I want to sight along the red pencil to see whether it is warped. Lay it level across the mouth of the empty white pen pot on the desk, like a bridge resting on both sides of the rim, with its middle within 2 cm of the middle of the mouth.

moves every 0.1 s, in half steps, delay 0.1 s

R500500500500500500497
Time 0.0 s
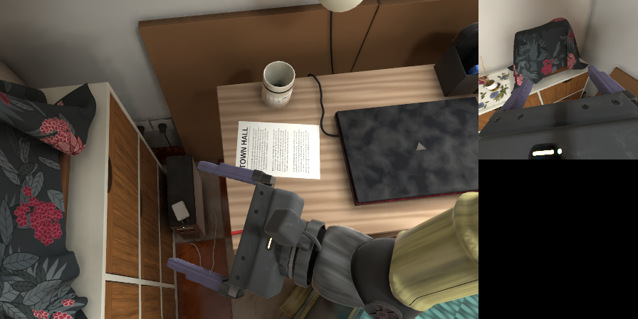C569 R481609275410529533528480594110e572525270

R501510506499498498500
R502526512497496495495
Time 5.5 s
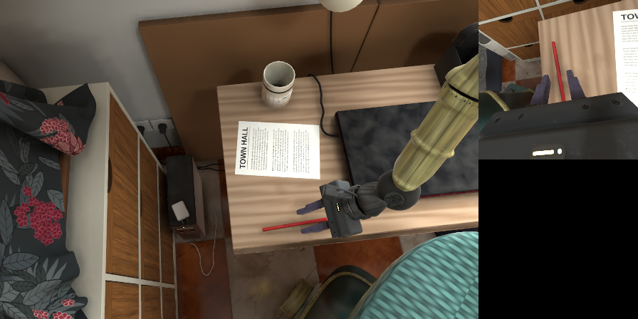C569 R530705291434574489483500599033e592592328

R488518499
R491516500
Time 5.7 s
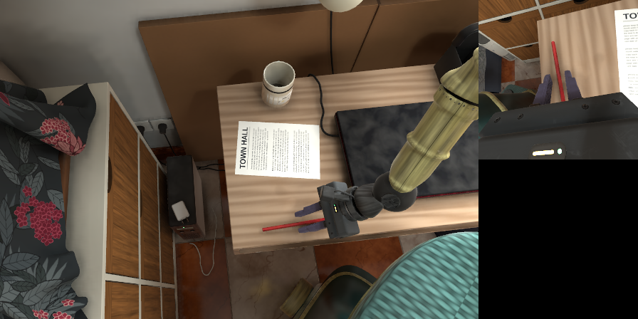C569 R529708291433574489483500599026e592594328

hold
R499502498
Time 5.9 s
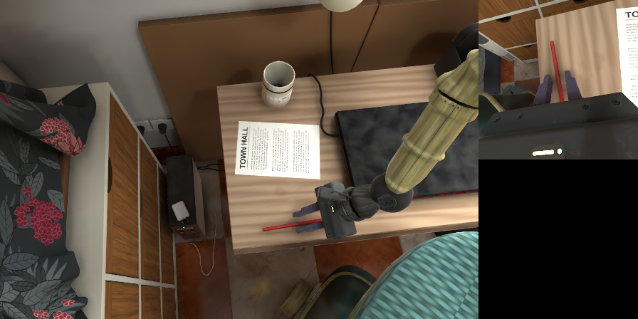C569 R528709291433574489483500599026e591597328

R499500498500500500474
hold
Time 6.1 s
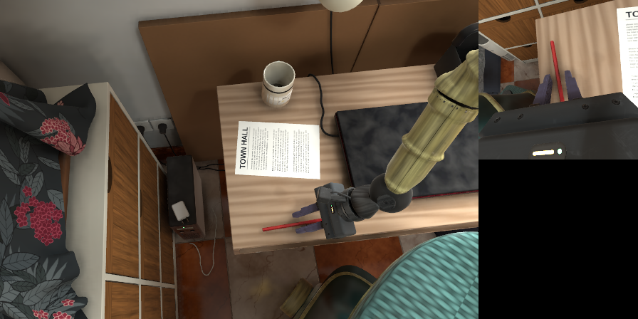C569 R528709291433574489483500599016e591597328

hold
hold
hold
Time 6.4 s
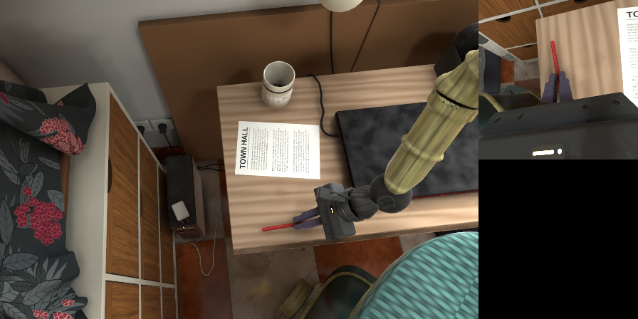C569 R528709291433574489483500599007e590597328

hold
R499480507500506500500
R499460514500514500500
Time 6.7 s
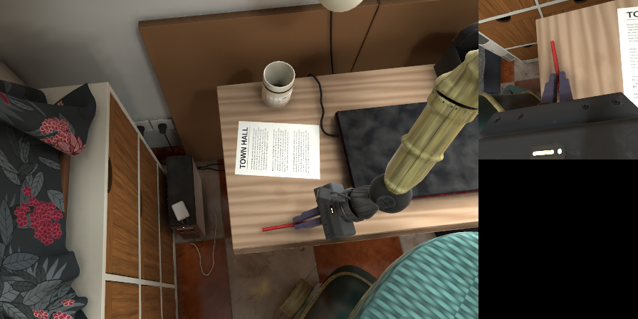C569 R528709291433574489484500599007e590597328

R496436527500522500500e499432485
R495422537500528500500e499416478
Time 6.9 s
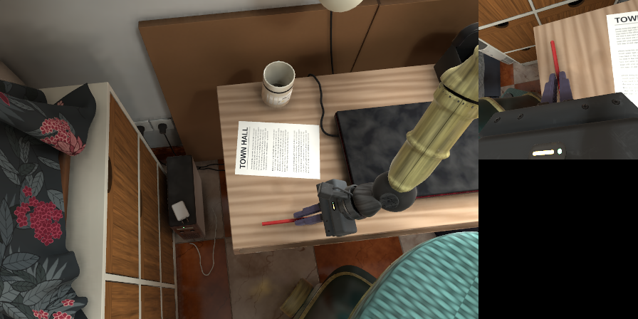C569 R528703293433574493490500600007e591593328

R492420549500534500500e505414475
R494428560501536502500e506422472
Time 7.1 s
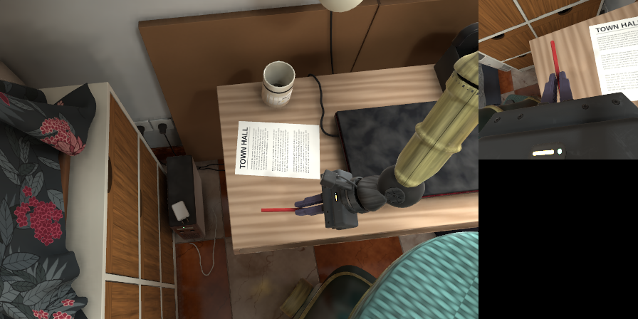C569 R527694298433574501502500600007e591583325

R493438572503538501500e504430473
R491448577500538500500e502442474
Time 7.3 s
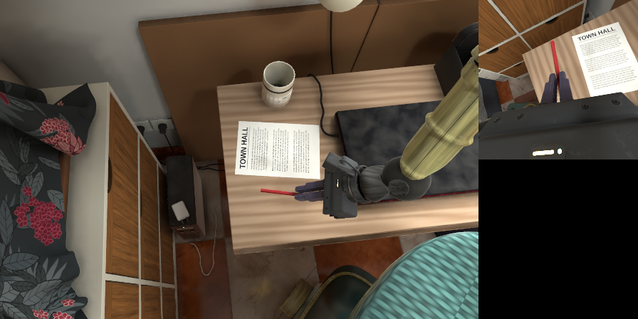C569 R526687305433573511516500599007e591574322

R491460584500538500500
R491470589500536500500
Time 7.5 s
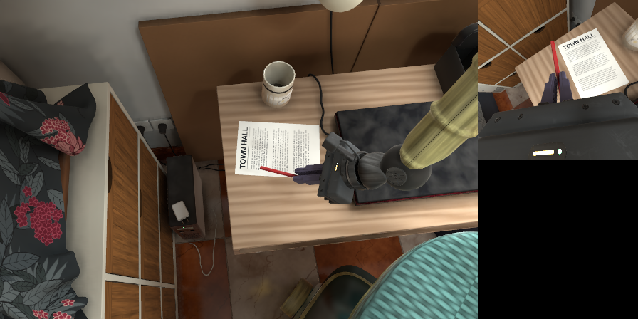C569 R525682314435574520530500595007e592568319

R491476593502536499500
R491482593502536499500
